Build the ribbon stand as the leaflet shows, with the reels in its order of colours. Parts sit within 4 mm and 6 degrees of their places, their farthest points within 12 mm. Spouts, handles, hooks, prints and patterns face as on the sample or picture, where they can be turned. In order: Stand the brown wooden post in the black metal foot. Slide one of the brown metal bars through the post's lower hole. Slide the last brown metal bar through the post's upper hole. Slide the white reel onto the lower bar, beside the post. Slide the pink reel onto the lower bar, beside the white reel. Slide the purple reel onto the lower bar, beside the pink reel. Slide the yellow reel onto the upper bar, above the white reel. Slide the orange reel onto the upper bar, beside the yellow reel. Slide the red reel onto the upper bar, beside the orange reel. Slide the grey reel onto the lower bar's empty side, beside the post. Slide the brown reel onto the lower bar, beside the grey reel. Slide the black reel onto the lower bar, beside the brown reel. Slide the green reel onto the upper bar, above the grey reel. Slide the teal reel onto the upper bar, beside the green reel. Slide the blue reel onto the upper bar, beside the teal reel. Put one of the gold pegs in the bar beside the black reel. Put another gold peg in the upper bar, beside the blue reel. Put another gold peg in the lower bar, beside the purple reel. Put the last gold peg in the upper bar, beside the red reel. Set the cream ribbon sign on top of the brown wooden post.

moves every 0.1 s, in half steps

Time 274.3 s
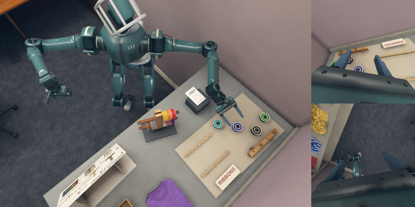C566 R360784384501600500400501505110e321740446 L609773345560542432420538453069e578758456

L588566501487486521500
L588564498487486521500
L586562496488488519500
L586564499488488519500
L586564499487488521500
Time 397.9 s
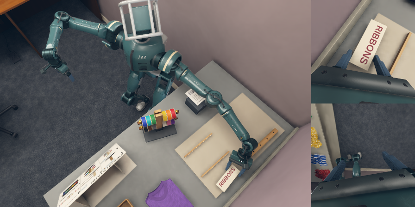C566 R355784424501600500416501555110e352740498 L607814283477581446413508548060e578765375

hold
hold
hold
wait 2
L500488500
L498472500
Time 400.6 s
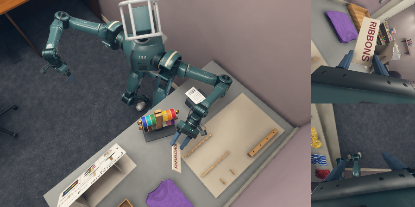C566 R355784424501600500416501555110e352740498 L520761309447545429426434514057e594765400

L405450527500488529500
L405450527498488528500
L406450528498488528500
L408450528500486529500
L411450527500488529500
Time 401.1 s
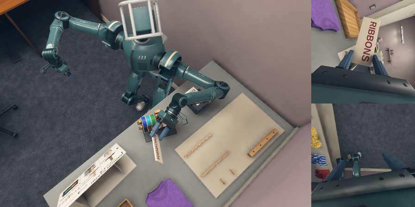C566 R355784424501600500416501555110e352740498 L495747316446531422444418506057e587762386

L411452525498488528500e444474433
L428462522499490522500
L452474515499494514500
L476488507500496508500
hold
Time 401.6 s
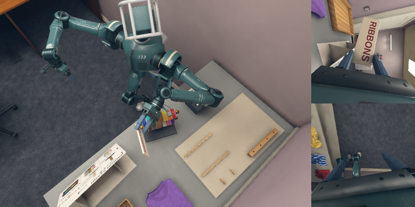C566 R355784424501600500416501555110e352740498 L478739321448521417459409503057e575757373

hold
hold
L500500500
hold
B501498504
B501495509
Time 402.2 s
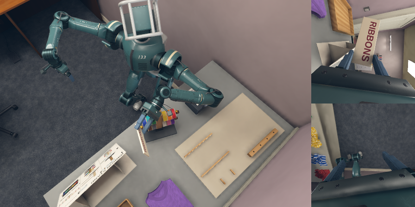C566 R355783423501600500416501554110e352740497 L479738321449521417459409502057e575757373

B502492515
B503489521
B505485527
B506482532
B507480538
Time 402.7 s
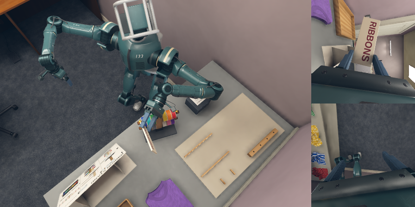C566 R352784414501600500411501546110e343740488 L486738324457521412459409498057e577757384

B507477543
B508474547
B509472551
B510471556
B511469559
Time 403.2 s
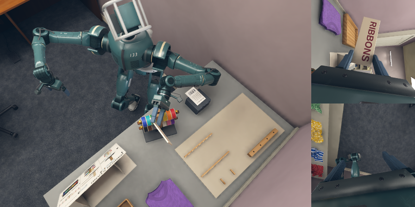C566 R350784393501600500404501527110e327740466 L499738331475521406460409490057e576757406

B512466563
B512465565
B512464567
B513463569
B514462571
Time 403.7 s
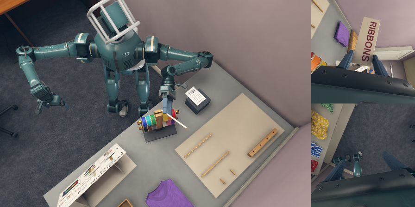C566 R354783366501600500400501502110e313740431 L513738344499521402464409480057e569757436

B514462572
B513462571
B513462571
B513463570
B513463569
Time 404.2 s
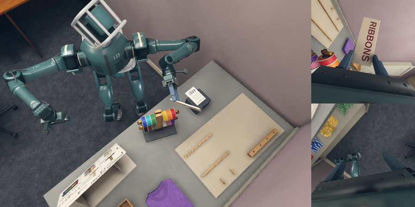C566 R364784340501600500403501475110e308740391 L524738361526521406470409471057e554757465

B513464568
B512465566
B512467563
B511468559
B510470556
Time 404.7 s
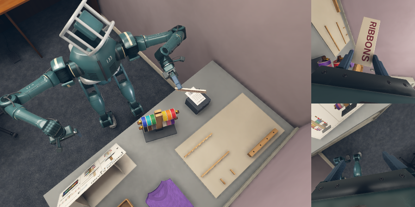C566 R380784319501600501412501453110e313740355 L530738378547521415478409465057e533757486

B509472551
B508475547
B508477543
B507480538
B506482533
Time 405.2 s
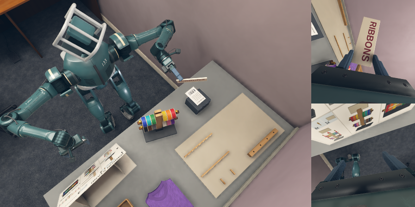C566 R393784307501600501421501439110e322740331 L532738390561521424484409462057e516757498

B504485527
B503489521
B502492515
B502495510
hold
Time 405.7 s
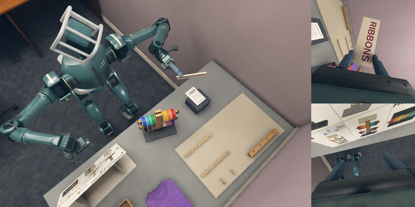C566 R399784304501600501425501434110e327740321 L532738395566521428486409461057e508757502

hold
hold
hold
hold
E498499
E482491
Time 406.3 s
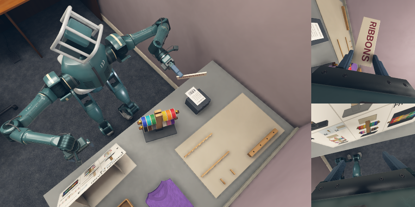C566 R399784304501600501425501434110e327740321 L532738395566521428486409461057e508757502

E453478
E423464
E407457
E411459
E437471
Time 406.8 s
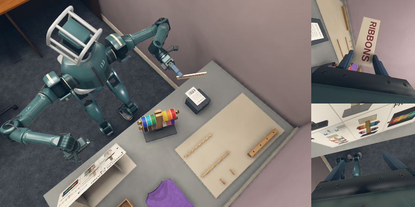C566 R399784304501600501425501434110e327740321 L532738395566521428486409461057e508757502

hold
hold
hold
hold
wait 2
L495500496500504500500
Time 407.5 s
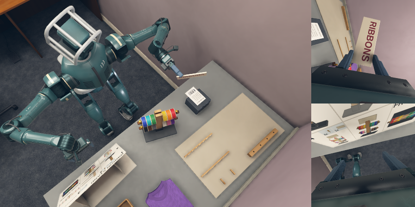C566 R399784304501600501425501434110e327740321 L532738395566521428486409461057e508757502

L489502490499510503500
L480504482498518504500
L473504475497524507500
L464506468498530508500
L459508464498536508500
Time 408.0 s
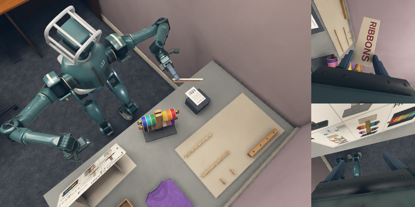C566 R399784304501600501425501434110e327740321 L525740390550523417484408465057e507757503

L456508464495538508500
L457506465495538508500
L457506465496538509500
L455508465496538509500
L456508466496538509500
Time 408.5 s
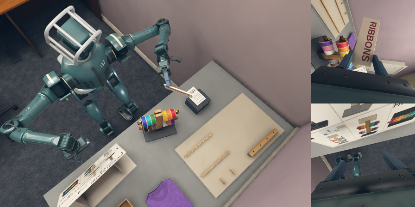C566 R399784304501600501425501434110e327740321 L513741380516522404481405475057e508758502

L454506467496536509500
L453506466495534510500
L453506466491532512500
L452506464489528516500e512506474
L450506461486526518500
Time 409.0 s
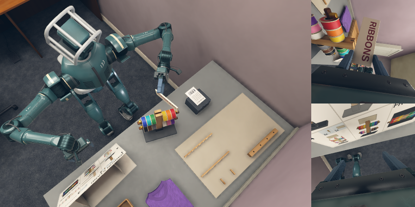C566 R399784304501600501425501434110e327740321 L501743370483515403486402487057e512760494

L448504457483522522500
L448506457483516525500
L451504460481510523500
L457502461481504523500
L468500468487496520500
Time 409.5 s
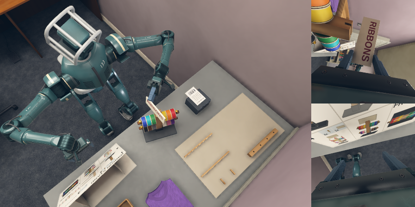C566 R399784304501600501425501434110e327740321 L488744359469493405507400505057e515765483

L475498475491492515500
L480494482493490511500
L493496488494484509500
L503498489497480507500
L507498489500474507500
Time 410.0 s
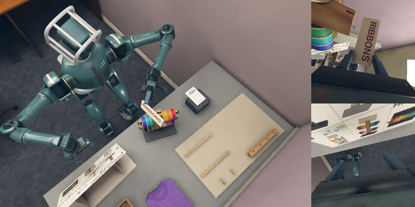C566 R399784304501600501425501434110e327740321 L484743354482484403517402513057e514746479

L507496489501468506500
L506494491503464505500
L508496490505462504500
L508498490507462503500
L508498490508462502500e468434449
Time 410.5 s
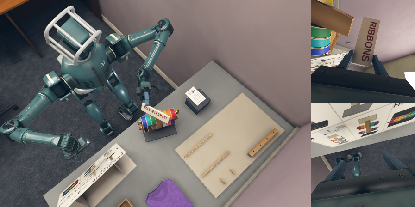C566 R399784304501600501425501434110e327740321 L486742351515487402516403515057e509727469

L506500491510464501500e460434447
L506502491512464500500
L506500491513464499500
L506500491515464498500
L505502492517464497500
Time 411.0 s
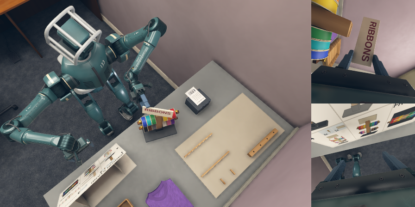C566 R399784304501600501425501434110e327740321 L487743349547498412511401508057e497712455

L505502492515464498500e446458447
L503502493516466499500e445464449
L504500495516466499500
L504504495515468498500
L502510496512474497500
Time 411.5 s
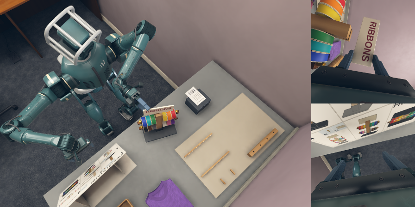C566 R399784304501600501425501434110e327740321 L489743347573509432509400496057e483704441

L503516498508482497500
L502518499
L500514500500498500500
L500508500
hold
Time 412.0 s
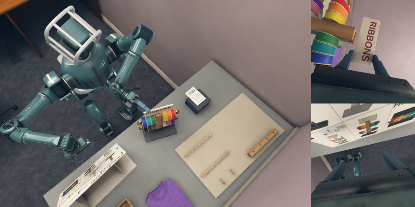C566 R399784304501600501425501434110e327740321 L489747347578511439508401493057e481704435

hold
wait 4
L501500502
L499504503500498500500
L498508504
L498510501
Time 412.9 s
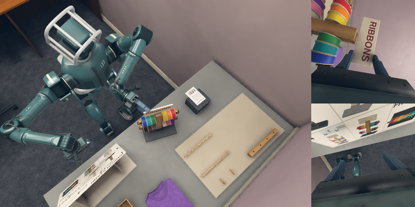C566 R399784304501600501425501434110e327740321 L489748347579511439508401493057e481705435

L500512500
L500516500e496500493
L498518501499500503500
L498524501
L500532500503500508500
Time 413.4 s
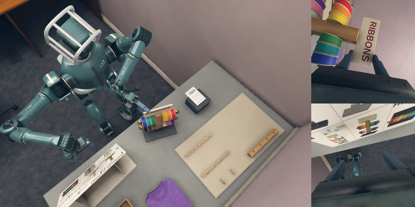C566 R399783304501600501425501434110e327740321 L488750347579507439506400496057e480705433

L502536499505500511500
L502538499
hold
L503518498505500509500
L500500500503500501500
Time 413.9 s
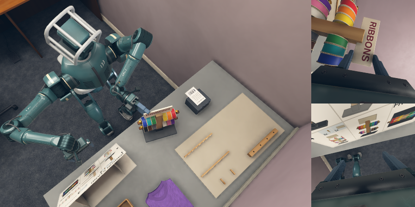C566 R399784304501600501425501434110e327740321 L488753347579511440508401493057e481706432

L502498499
L502498499500500500500
hold
hold
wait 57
L500500500500500500511
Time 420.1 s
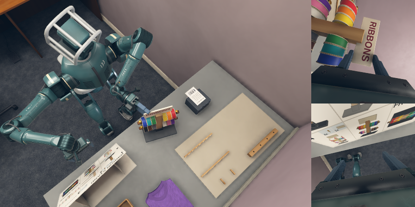C566 R399784304501600501425501434110e327740321 L489753347579511440509401493057e481706432

hold
hold
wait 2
L498500501
L496498505
L487498510
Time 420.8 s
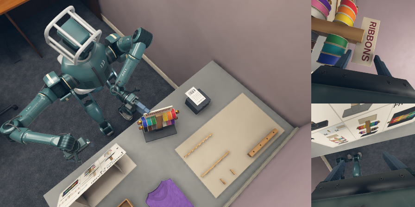C566 R399784304501600501425501434110e327740321 L488753348579511440508401493068e481706432

L481498514
L474492519
L469486522
L465474527e479478515
L460458530500500500522e476472526
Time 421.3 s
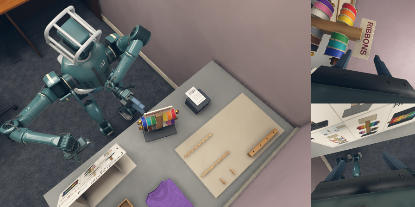C566 R399784304501600501425501434110e327740321 L481750353579511440508401493068e477703434

L454446533e477470535
L456440535
L465450527
L478468518
L489484509
